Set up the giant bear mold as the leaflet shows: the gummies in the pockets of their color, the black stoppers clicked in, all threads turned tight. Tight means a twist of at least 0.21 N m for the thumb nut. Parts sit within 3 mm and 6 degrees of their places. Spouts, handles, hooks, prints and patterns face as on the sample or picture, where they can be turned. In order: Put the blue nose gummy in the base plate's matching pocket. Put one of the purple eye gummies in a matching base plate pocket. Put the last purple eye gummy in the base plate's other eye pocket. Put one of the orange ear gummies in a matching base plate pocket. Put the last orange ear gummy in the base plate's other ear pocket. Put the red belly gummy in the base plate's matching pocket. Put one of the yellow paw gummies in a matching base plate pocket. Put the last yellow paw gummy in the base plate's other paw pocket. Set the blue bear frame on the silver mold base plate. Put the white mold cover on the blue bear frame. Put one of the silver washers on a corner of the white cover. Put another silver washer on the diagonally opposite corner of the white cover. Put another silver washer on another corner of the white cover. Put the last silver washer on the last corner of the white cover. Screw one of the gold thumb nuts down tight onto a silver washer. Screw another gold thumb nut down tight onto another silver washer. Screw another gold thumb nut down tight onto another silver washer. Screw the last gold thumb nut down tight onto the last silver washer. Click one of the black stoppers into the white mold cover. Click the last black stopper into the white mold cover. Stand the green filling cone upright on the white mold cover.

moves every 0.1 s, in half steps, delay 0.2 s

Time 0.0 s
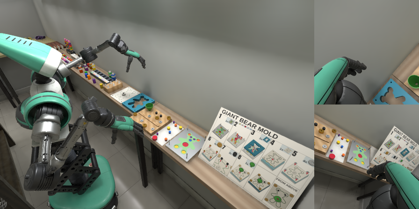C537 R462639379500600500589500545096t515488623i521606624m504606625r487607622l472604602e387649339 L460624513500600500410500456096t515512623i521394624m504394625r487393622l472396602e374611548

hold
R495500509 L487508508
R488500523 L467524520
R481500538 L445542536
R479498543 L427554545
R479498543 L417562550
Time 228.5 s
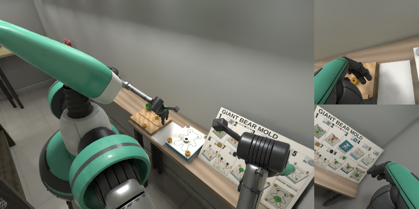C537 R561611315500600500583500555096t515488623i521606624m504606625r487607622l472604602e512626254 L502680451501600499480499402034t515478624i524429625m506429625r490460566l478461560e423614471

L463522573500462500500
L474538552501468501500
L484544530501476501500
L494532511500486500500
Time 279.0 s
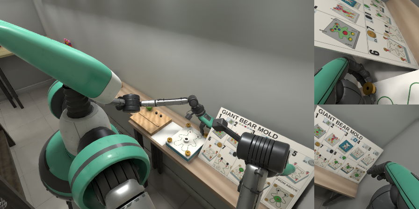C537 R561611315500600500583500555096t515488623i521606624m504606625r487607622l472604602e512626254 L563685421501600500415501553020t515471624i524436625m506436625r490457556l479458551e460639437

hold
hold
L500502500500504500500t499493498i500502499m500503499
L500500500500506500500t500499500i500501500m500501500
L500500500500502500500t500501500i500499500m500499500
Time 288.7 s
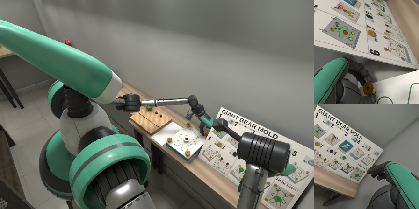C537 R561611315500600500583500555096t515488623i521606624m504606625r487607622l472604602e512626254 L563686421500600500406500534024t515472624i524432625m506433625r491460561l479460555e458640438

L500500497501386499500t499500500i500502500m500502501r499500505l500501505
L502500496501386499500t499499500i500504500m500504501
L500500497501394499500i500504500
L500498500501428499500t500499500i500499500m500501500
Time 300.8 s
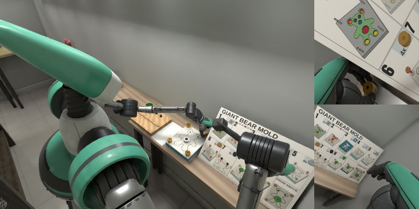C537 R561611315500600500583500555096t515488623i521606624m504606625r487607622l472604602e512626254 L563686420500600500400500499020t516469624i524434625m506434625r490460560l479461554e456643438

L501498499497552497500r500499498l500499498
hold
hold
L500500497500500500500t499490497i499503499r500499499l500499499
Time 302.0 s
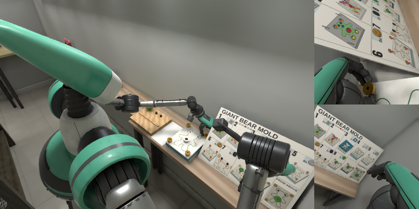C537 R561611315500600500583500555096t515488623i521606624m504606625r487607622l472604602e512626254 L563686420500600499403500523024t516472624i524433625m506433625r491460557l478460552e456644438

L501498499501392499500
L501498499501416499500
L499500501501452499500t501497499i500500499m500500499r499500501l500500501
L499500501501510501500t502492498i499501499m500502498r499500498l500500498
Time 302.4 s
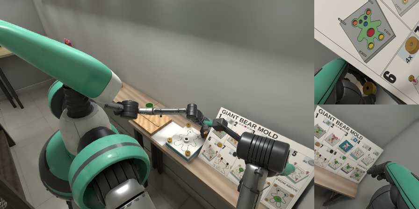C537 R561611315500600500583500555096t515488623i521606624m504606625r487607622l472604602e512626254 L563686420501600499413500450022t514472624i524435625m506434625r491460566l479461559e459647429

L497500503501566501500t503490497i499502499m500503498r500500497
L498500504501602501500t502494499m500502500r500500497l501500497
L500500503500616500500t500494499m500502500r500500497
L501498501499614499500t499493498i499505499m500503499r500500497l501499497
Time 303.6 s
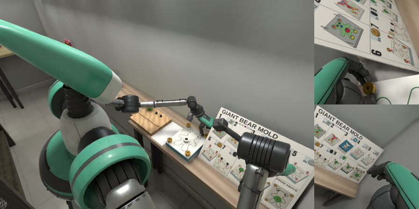C537 R561611315500600500583500555096t515488623i521606624m504606625r487607622l472604602e512626254 L563686421500600499401500517025t516473624i524432625m506432625r490460563l479460557e456643438

L500498497501390499500m501504500e523510453
L501498499501410499500t499501500i500504500
L500498500501444501500t500497500i500500499m500499500
L499500501501496501500t501492498i500501499m499501499r500499498l501499498
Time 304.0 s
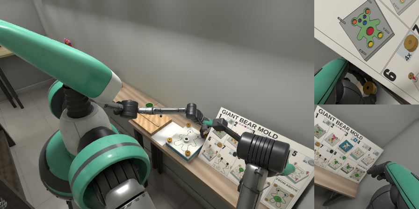C537 R561611315500600500583500555096t515488623i521606624m504606625r487607622l472604602e512626254 L563686420501600499412500453023t515473624i524434625m507434625r490460565l478461559e458646430

L499500501501556501500t501489498i499502499m499502499r500500497
L499502501500598500500t501491498m500503499l501499497
L500500503500614500500t500491498i499504499m500503499r500500497l501500497
L500500503500616500500i500505499r500500497
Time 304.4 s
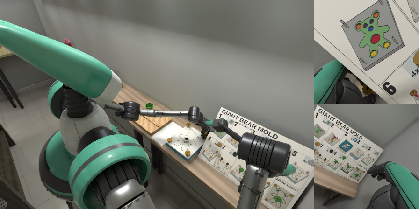C537 R561611315500600500583500555096t515488623i521606624m504606625r487607622l472604602e512626254 L563686420500600499408500462021t516471624i523434625m506434625r490460563l479461558e456646434

L501500501499612499500t499491498i500506499m500504499r500500497l500500498
L501498501499590499500t500495499i500503500m500502500r500500499
L501498501499554499500t500499500i499500500m501500500r500500502l500500501
L500500500499506499500t500501500i499498500m500498500r500500502
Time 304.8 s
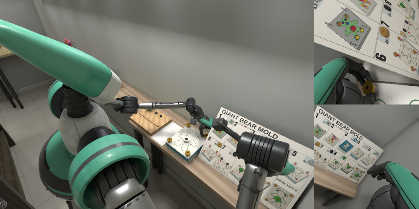C537 R561611315500600500583500555096t515488623i521606624m504606625r487607622l472604602e512626254 L563686421500600500407500537021t516471624i524435625m506435624r490460560l479460555e458640438

L500500500500450500500t500501500i500498500m500498500
L499500499500410500500i500498500
L500500497500392500500
L500500497499388499500t499500500i501503500m500503500r499500504l500500504
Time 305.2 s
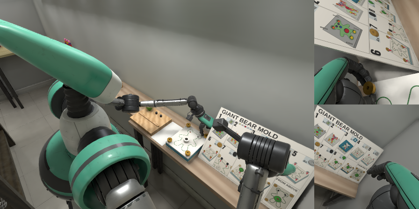C537 R561611315500600500583500555096t515488623i521606624m504606625r487607622l472604602e512626254 L563686421500600500404500529025t516473624i523432625m506433625r491460562l479461556e456642438

L500498497500388500500m500504500
L501498499501402499500i500504500
L501498499501438499500t500497500i499500500m500500499
L500500500503484500500t500492498i499501499m500502499r500499498l500500498
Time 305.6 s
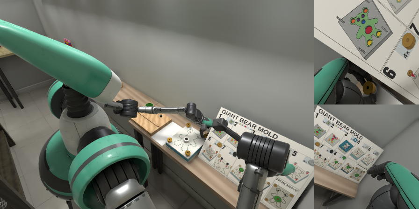C537 R561611315500600500583500555096t515488623i521606624m504606625r487607622l472604602e512626254 L563686420501600498414500449023t515473625i524435625m506435625r490460566l479461560e458646430

L497500503501544501500t501488497i499503499m500504498r500500497
L497500503501590501500i500503499l501500497
L498500504500612500500i500504499m500506498r500500497l501499497
L500500503500616500500t499491497r500500497
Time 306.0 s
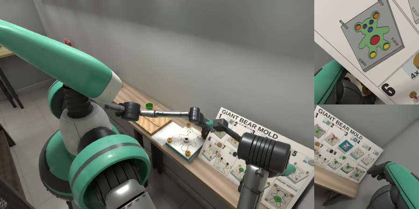C537 R561611315500600500583500555096t515488623i521606624m504606625r487607622l472604602e512626254 L563686420500600499409500458020t516470624i523435625m506434625r490460564l478461558e456646433

L500498503499612499500l501500498
L501498501499596499500r500499497l500500498
L501498501499558499500t498491498l500500498
hold
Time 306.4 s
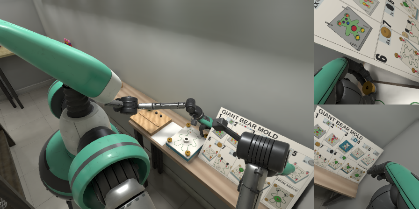C537 R561611315500600500583500555096t515488623i521606624m504606625r487607622l472604602e512626254 L563686420500600500406500533020t517470624i524435625m506435625r490460561l479460555e458641438

Lm500504499r500499497l500499498
hold
Lt498491498
L500498500500504500500t499496499i500501500m500502499r500500501
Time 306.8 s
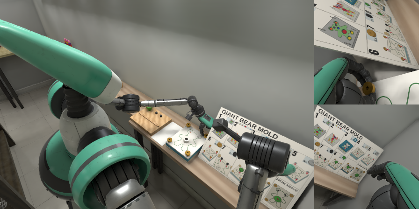C537 R561611315500600500583500555096t515488623i521606624m504606625r487607622l472604602e512626254 L563686421501600500413501549020t517470624i524435625m507435625r490459557l478459552e459639438

L500498500500506500500t500501500i500499500m500500499l500501501
L501498501500478500500t500501500m500499500
L500500500500434500500t500502500i500498500m500498500
L499500499500402500500i500498500m500498500
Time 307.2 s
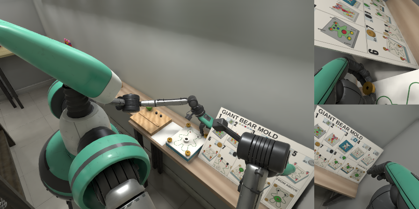C537 R561611315500600500583500555096t515488623i521606624m504606625r487607622l472604602e512626254 L563686421501600500413501550022t517471624i524434625m507434625r490459558l478459553e459640438

L499500499500390500500t500501500
L500498497499388499500t498499500i500499500r500501508l501501507
L500500497500390500500t499494499i500501500m500502500r500501507l501501506
L501500499500412500500t499490498i499504500m500504500r500500503l501500503
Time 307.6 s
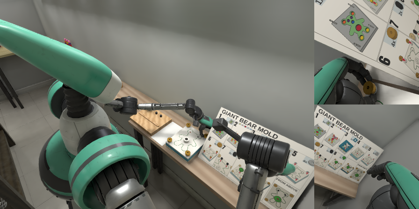C537 R561611315500600500583500555096t515488623i521606624m504606625r487607622l472604602e512626254 L563686421500600499401500486025t517473624i524432625m507432625r490459558l478460553e456645435

L501500499501450501500t499500500i500503501m500504501r500500502l500500502
L500500500501504501500i500503500m500499500
L499500501501562501500t502497499i500500499m500501499l500500501
L499502501500600500500t502491498i499501499m500503498r500500498l501500498e470492559
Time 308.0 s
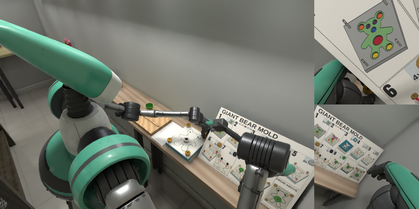C537 R561611315500600500583500555096t515488623i521606624m504606625r487607622l472604602e512626254 L563686420501600499420500440022t514472624i524434626m507434626r490460565l479461559e459646429

L499500501500614500500t501488497i499501499m500505498r500500497
L500498503500614500500i500503499l501500497
L501498504499610499500r500500497
L503498503497586497500t499496499i500502500m500502500r500500499l500500499
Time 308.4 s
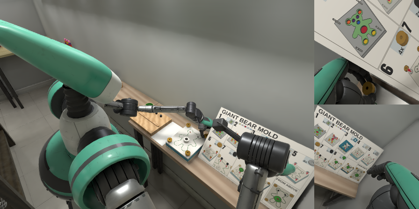C537 R560611315500600500583500555096t515488623i521606624m504606625r487607622l472604602e512626254 L562686420500600500400500503020t517470624i523434625m507434625r490460563l479461558e456643438

L503498500497550497500t500501500i499500500m500501500r500500501l500500501
L501498499499500499500t499501500i499499500m500499500
L500500500499446501500t499501500i500498500m500498500e479526500
L499500501499408501500i500498500
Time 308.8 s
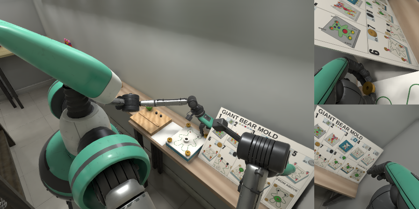C537 R561611315500600500583500555096t515488623i521606624m504606625r487607622l472604602e512626254 L563686420501600500413501549022t517471624i523434625m507434625r490460563l479461557e458639438

L499500499500390500500
L500498497500388500500t499498500i500498500m500504500r500500503l500500502
L502500496500390500500t499497499i500500501m499501500r500500502
L501498499503408500500t500492498i500502500m499503499r500499500l501500500
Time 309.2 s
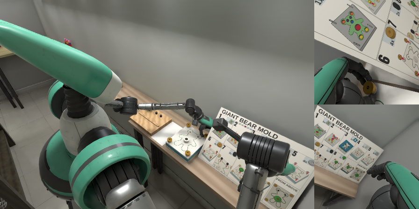C537 R561611315500600500583500555096t515488623i521606624m504606625r487607622l472604602e512626254 L563686421500600499401500489025t516472624i523432625m507432625r490460563l479461557e455646435

L501500499503442500500t501488497i500505499m499503498r500500497l501500497
L500500500501490501500t501490498
L500500500501550501500t502490498m500504499r500500497
L499500501501594501500r500500497l500500498
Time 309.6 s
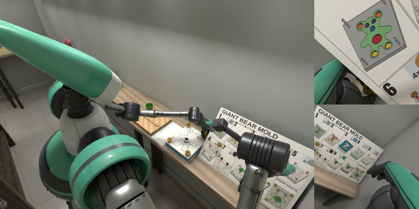C537 R561611315500600500583500555096t515488623i521606624m504606625r487607622l472604602e512626254 L563686420501600499420500440021t514470624i523434625m506434624r490460563l479461557e459647428

L500500503500614500500l500500498
L501500501499616499500i499503500r500500497l500500498
L503500500499612499500l500499498
L501498499499594499500t500495498i500502499m500502499l500500499
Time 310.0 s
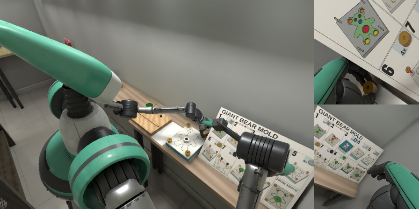C537 R561611315500600500583500555096t515488623i521606624m504606625r487607622l472604602e512626254 L562686421500600500400500498020t516469624i524433625m506434625r491460560l479461555e455644437

L501498499499558499500t500499500i500500499m500501500r500500501l500500501
L500500497497512500500t500501500i500499500m500499500
L500500497499456501500t500501500i500498500m500498500
L499500499500414503500
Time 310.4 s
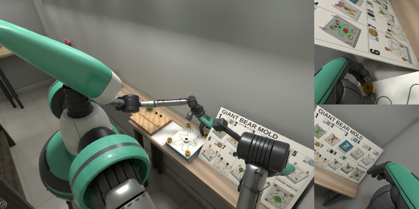C537 R561611315500600500583500555096t515488623i521606624m504606625r487607622l472604602e512626254 L563686421501600500413501549022t516471624i523433624m506435625r491460559l479460554e459640438

L499500499500392500500i500499500
L499500499501386499500t499500500i500501501m501502501r499500506l500501505
L501498499501388499500i500502501m501503501
L501498499501400499500t499501500i500503500m501501500
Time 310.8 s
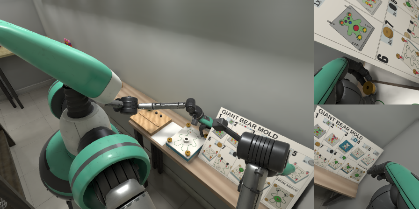C537 R561611315500600500583500555096t515488623i521606624m504606625r487607622l472604602e512626254 L562686421500600499400500494025t516472624i523431625m506433625r491460560l479460555e455645436

L501500499501434499500t499500500i500501500
L500500500503478500500t500495499i500501499m500502499l501499500
L499498501501540501500t501490498i500503499m499505499r500500497l501499498
L497500503501588501500t501492498
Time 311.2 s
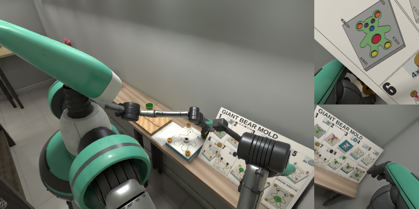C537 R561611315500600500583500555096t515488623i521606624m504606625r487607622l472604602e512626254 L563686420501600499419500441024t514472624i523434625m507434625r490460566l478461559e459646428

L499500501500612500500t500495499i500502500m500504499l501500497
L500500503499614499500t499495499i499503500r500500497
L500498503499610499500t499494498m500504498l501500498
L501498501499598499500t499492498i499504499m500505498r500500497l500500498
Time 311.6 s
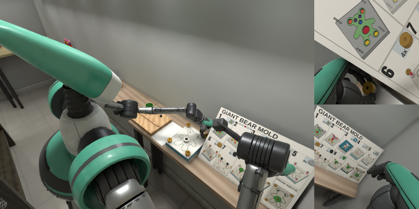C537 R561611315500600500583500555096t515488623i521606624m504606625r487607622l472604602e512626254 L563686420500600500400500505021t516470624i524434625m506435625r490460563l479461557e455644437

L501498501499562499500t499491498r500500497l500500498
Lt498491498l500500498
L500498500t498490498i500504499m500505499r500499497l500499498
Lt498490497l500499498
